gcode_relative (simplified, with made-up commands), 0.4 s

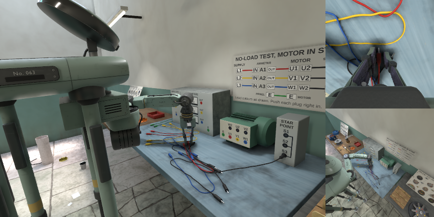R 614 84 22, 6 8 -100, 84 -54 0, 21. Base. Camera 39 -646 437, 49 84 -23, 85 -51 -8

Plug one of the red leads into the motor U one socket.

G91 G1 X-10.0 Y-14.6 Z-0.8
